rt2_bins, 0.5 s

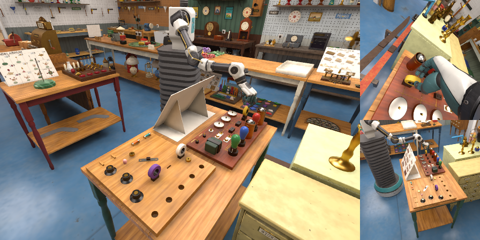R 572 -509 107, 1 2 -100, 91 -42 0, 16, tips 15 31 124, 24 62 126, 7 62 125, -10 41 66, -21 39 59. Base. Camera 497 -1603 597, -27 82 -51, 95 32 1

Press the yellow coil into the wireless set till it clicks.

0 128 128 128 128 128 128 251 128 133 127 128 123 127 128 124 128 128 128 128 128 128 128 128 128 128
